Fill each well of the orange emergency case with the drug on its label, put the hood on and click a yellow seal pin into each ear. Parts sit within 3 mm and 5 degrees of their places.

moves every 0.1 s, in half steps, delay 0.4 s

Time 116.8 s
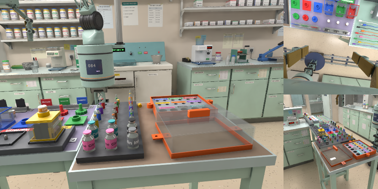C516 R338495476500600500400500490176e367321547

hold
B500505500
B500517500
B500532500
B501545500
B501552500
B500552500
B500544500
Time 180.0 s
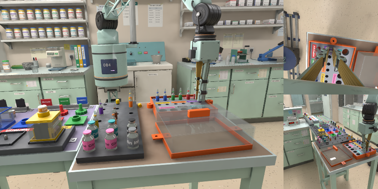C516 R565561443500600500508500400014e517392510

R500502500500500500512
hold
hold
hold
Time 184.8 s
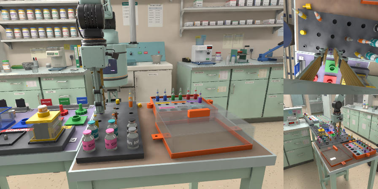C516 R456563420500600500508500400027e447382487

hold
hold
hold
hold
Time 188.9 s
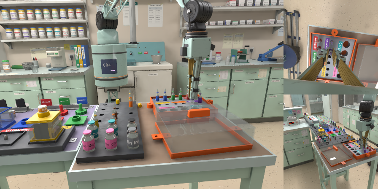C516 R556559442500600501508501400014e511387509

hold
hold
R500500500500500500512
hold
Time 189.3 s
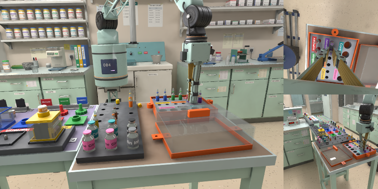C516 R556562442500600500508500400014e512390507

hold
hold
hold
hold
R500494500
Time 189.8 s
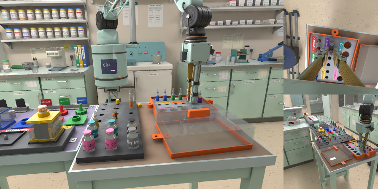C516 R556562442500600500508500400026e512390507

R500484500
R500462500
R500440500
R492426501
R479428499
R453448496
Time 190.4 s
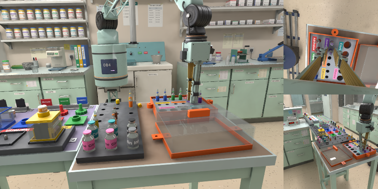C516 R556561442500600500508500400027e512389508

R422470494
R399490493
R392498491
R390504492
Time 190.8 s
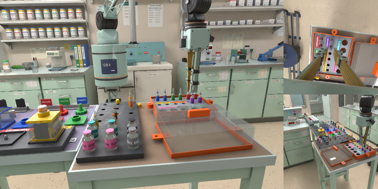C516 R554548442500600499508499400027e508379512

R391504493
R391504493
R393502493
R392502491
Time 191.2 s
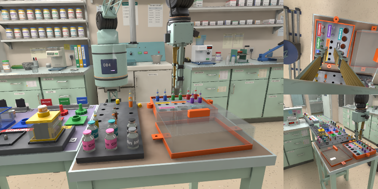C516 R533544441501600500508499400027e494370509

R393502493
R398504491
R408504494
R425502495
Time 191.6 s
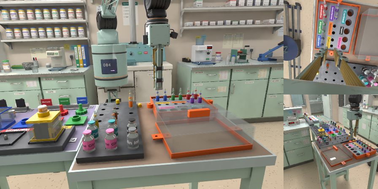C516 R514545440501600500508500400027e484367507

R449502498
R474500498
R491500499
hold
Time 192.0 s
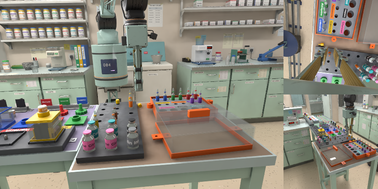C516 R493545438501600500509500400027e471364503

hold
hold
R500510500
R500522500
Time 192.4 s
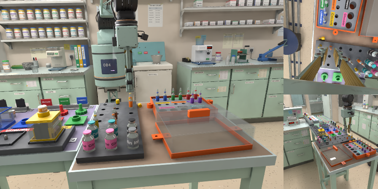C516 R485546438501600500508500400027e466364503

R499540498
R500552500
R498560501
R500558500
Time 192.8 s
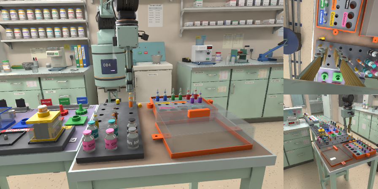C516 R485546438500600500508500400027e467364502

R500546500
R500530500
R500514500
hold
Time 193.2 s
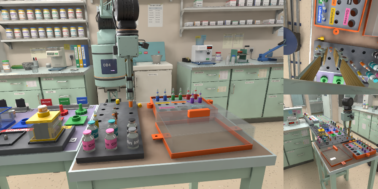C516 R485556438500600501508501400027e468371498

hold
R501498502498500501485
hold
R500500500
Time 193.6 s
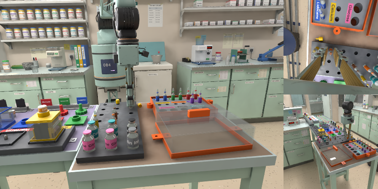C516 R485563438500600500508500400027e469376495

hold
hold
hold
R500498500500500500496
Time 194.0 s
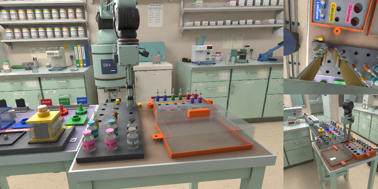C516 R485563438500600499508500400019e469376495

R500488500
R500476500
R502464499
R507462502
R526464502
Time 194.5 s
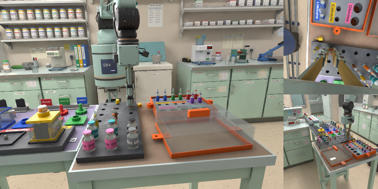C516 R485563438500600500508500400014e469376495

R552468504
R579474504
R599478506
R607482507
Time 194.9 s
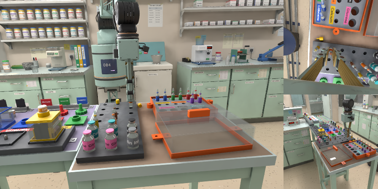C516 R486557438500600499508499400014e469371498

R612488508
R613492510
R612494508
R612498508
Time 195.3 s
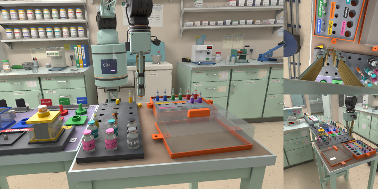C516 R500551439499600500508500400014e477369502

R609502507
R599514506
R582526507
R552534504
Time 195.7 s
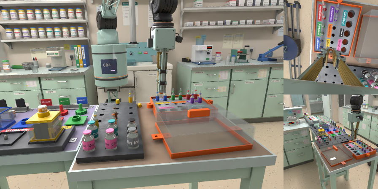C516 R523548440498600500508500400014e491372507

R523530501
R504518499
hold
hold
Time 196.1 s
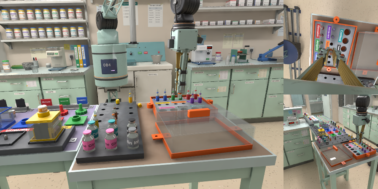C516 R543551442498600500508500400014e504379509

R498500501
hold
hold
R500508500
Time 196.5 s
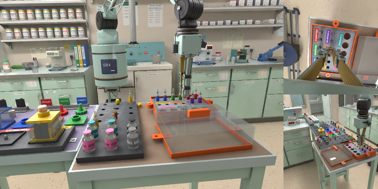C516 R546555442500600499508499400014e505381508

R498518501
R498528501
R500532500
R500528500
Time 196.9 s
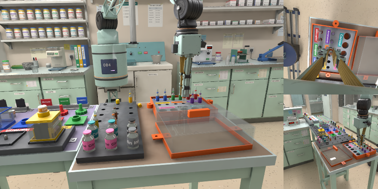C516 R546555442500600500508500400014e505381508

R500522500
R500510500
hold
hold
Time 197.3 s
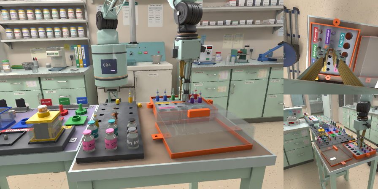C516 R546561442499600500508500400014e507386506

R500502500500500500512
hold
hold
hold
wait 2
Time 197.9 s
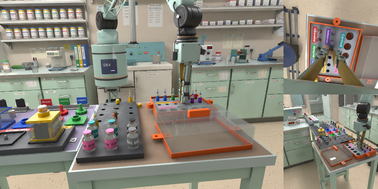C516 R546562442499600500508500400014e507387506

R500494500
R500482500
R500458500
R500432500
R491422492
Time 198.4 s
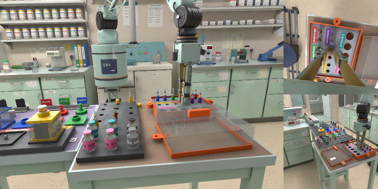C516 R546563442499600500508500400027e507387506

R475428483
R450452464
R428474446
R412494436
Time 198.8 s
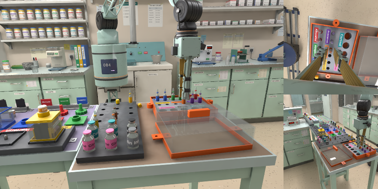C516 R546555442500600499508499400027e505381508

R406504432
R406502432
R406502432
R409504433
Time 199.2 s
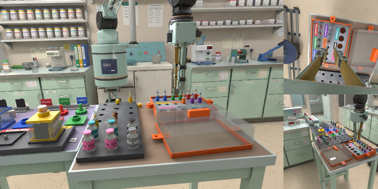C516 R537543435500600499509499400027e497375508

R407504433
R407504433
R407504433
R409502433
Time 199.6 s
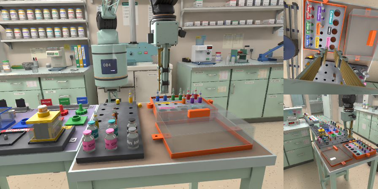C516 R516544420500600500509500400027e482379498

R408504431
R409504435
R418504441
R435502454
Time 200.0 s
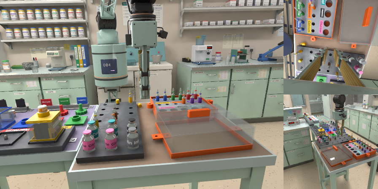C516 R496545407500600501509501400027e469384491

R455502466
R477500480
R492498494
hold
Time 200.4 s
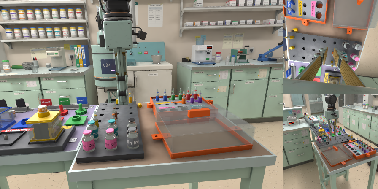C516 R479545394500600501508501400027e458390485

hold
hold
R500510500
R500522500
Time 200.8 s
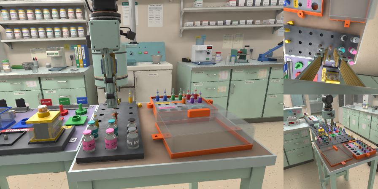C516 R474545390500600500508500400027e456391484

R500540500
R500552500
R498560501
R499558498
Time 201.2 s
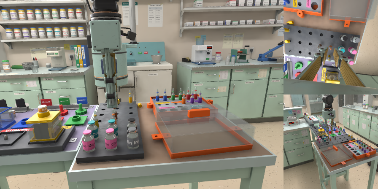C516 R474546391500600500508500400027e457391484

R500546500
R500530500
R500514500
hold
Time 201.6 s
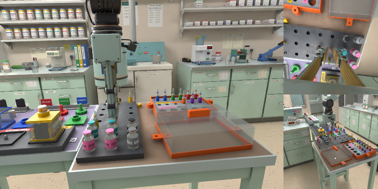C516 R474556390499600500508500400027e457398481

hold
R500498500500500500484
hold
R500500500
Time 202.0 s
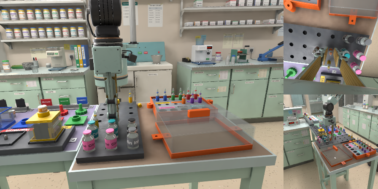C516 R474563390499600500508500400027e458402480

hold
hold
hold
R500498500
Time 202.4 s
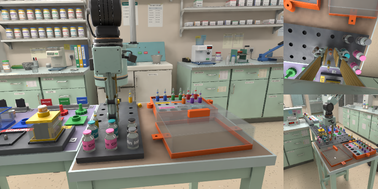C516 R474563390499600500508500400027e458402480

R500488500
R500474500
R503460503
R509456510
R532462527
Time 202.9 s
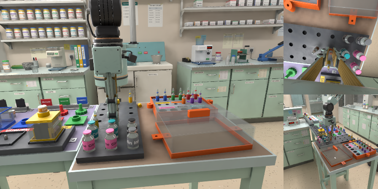C516 R474562390499600500508500400014e458402480

R557474545
R577484561
R585490569
R589494572
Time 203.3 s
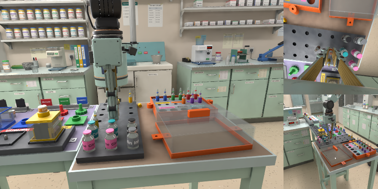C516 R475555392500600499508499400014e459395483

R591496573
R591496573
R591496573
R589498572
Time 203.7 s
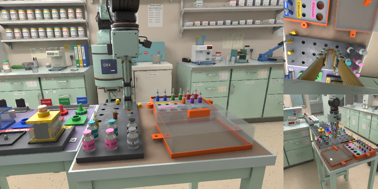C516 R489552402499600498508499400014e467388488

R589498572
R591498573
R591500572
R583508568
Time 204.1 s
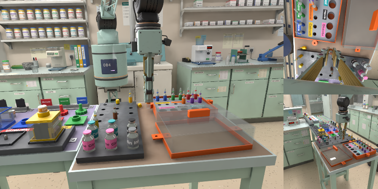C516 R510551419499600499508499400014e483381497

R572512559
R549518541
R526520523
R509516508
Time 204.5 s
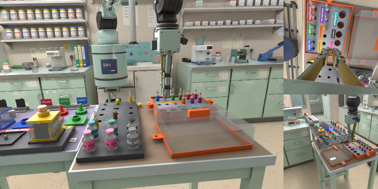C516 R528551434499600499508499400014e495378505

hold
hold
hold
hold
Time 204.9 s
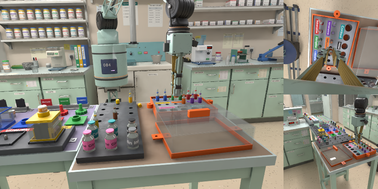C516 R537554441498600499508499400014e501379507

R499508498
R499516498
R499526498
R499530498
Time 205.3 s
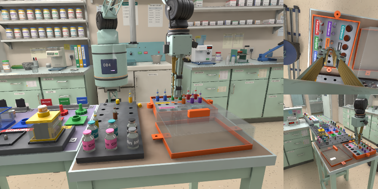C516 R537555441500600500508500400014e500379506

R500528500
R500524500
hold
hold
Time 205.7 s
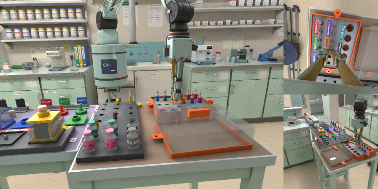C516 R537559441499600500508500400014e501383505

R500502500
hold
R500502500500500500512
hold
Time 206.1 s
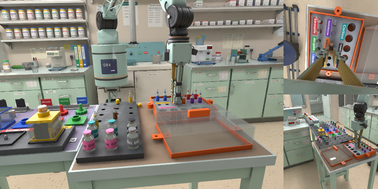C516 R537562441499600500508500400014e502385504

hold
hold
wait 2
R500498500
R500486500
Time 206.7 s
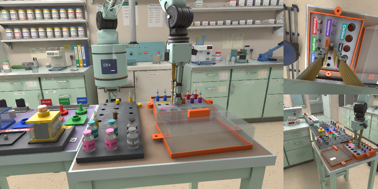C516 R537563441499600500508500400027e502385504

R500470500
R500444500
R496426501
R478424505
R453438511
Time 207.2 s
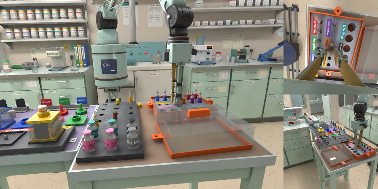C516 R537562441499600500508500400027e501384504

R421468517
R400486522
R387502526
R387504526
